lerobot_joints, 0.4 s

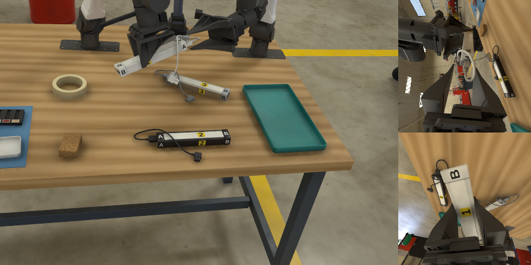R joints 25 21 68 78 81 -85, 438 -142 171, 13 24 -96, -92 -34 -21, 40. L joints 31 -8 137 -28 70 71, 378 1 209, 63 -76 -16, 10 29 -95, 44. Camera 1529 -187 815, -77 16 -62, 12 99 12
{"right_j1.pos": 24.9, "right_j2.pos": 20.9, "right_j3.pos": 68.4, "right_j4.pos": 78.0, "right_j5.pos": 80.7, "right_j6.pos": -85.4, "right_grip.pos": 53, "left_j1.pos": 30.6, "left_j2.pos": -8.3, "left_j3.pos": 136.8, "left_j4.pos": -28.5, "left_j5.pos": 70.4, "left_j6.pos": 71.3, "left_grip.pos": 59}

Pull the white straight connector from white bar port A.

{"right_j1.pos": 24.8, "right_j2.pos": 20.9, "right_j3.pos": 68.4, "right_j4.pos": 77.8, "right_j5.pos": 80.7, "right_j6.pos": -85.4, "right_grip.pos": 40, "left_j1.pos": 31.6, "left_j2.pos": -5.7, "left_j3.pos": 135.6, "left_j4.pos": -29.5, "left_j5.pos": 71.5, "left_j6.pos": 71.4, "left_grip.pos": 2}
